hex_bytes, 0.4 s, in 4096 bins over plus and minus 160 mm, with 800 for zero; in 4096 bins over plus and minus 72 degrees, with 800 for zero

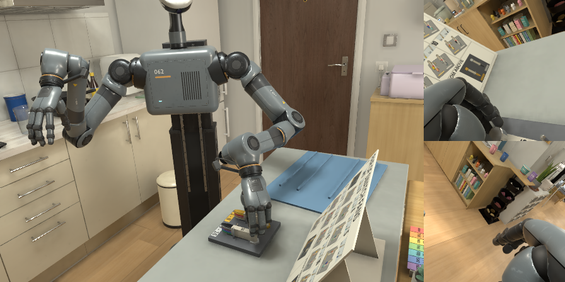R -470 272 899, 1 100 0, -9 0 -100, 96, tips 17 -13 122, 29 106 123, 6 107 125, -18 107 121. L 73 533 755, 0 100 -1, -20 1 98, 19, tips 17 -30 124, 25 -64 125, 6 -65 125, -13 -40 67. Base. Camera 596, -3 34 94, 100 7 0

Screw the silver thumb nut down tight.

800800800800800800000800800800800800800800800800800800800802806809800800800FFF81D6E378B7F98837C680088A7BE8018037D9800800800
